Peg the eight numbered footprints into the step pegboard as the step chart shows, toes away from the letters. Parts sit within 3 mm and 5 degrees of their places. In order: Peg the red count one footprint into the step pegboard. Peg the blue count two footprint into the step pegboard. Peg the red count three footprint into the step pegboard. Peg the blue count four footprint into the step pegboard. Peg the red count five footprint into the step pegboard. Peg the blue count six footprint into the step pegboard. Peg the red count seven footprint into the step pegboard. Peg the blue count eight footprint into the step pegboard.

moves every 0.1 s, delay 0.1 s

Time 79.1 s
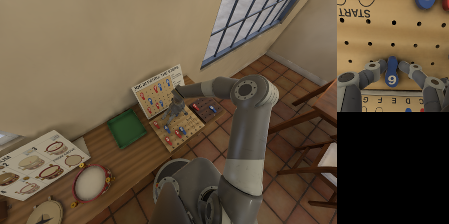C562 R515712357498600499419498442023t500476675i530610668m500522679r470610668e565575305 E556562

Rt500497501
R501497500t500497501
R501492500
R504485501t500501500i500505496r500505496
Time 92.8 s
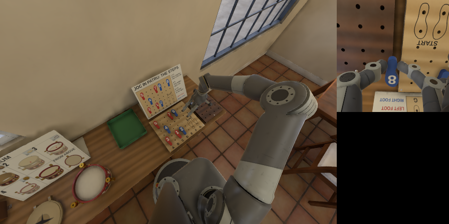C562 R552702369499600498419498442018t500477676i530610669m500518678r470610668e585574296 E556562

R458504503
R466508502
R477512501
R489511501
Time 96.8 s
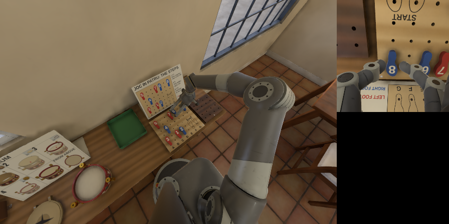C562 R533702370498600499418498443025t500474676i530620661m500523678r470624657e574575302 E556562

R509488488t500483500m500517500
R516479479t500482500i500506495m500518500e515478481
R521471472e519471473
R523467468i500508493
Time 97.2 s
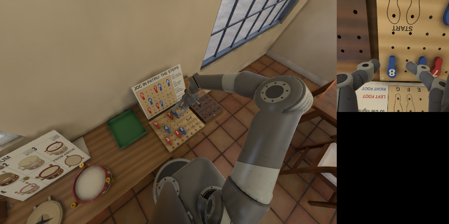C562 R538696364498600499418498443056t500460676i530620661m500539678r470624657e577569297 E556562

R524467467i500503497
R522471471
R517477477
R510486486
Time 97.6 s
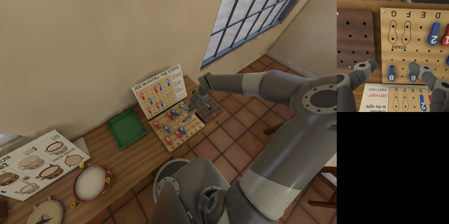C562 R548682351498600500418499443063t500456676i530624657m500542678r470624657e584554282 E556562

R504495494
hold
hold
hold
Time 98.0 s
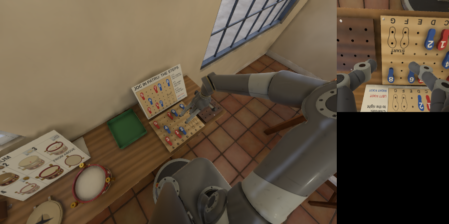C562 R549680348498600499418498443063t500456676i530625657m500542678r470624657e585551277 E556562

hold
hold
hold
hold
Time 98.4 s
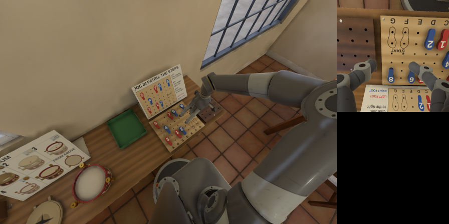C562 R549680348498600499418498443063t500456676i530625657m500542678r470624657e585551277 E556562

hold
hold
hold
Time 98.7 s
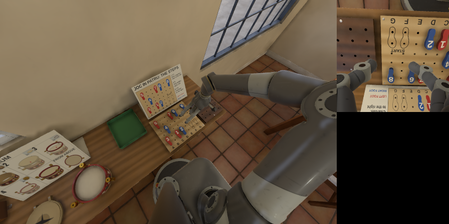C562 R549680348498600499418498443063t500456676i530625657m500542678r470624657e585551278 E556562

hold
hold
hold
hold
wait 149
done
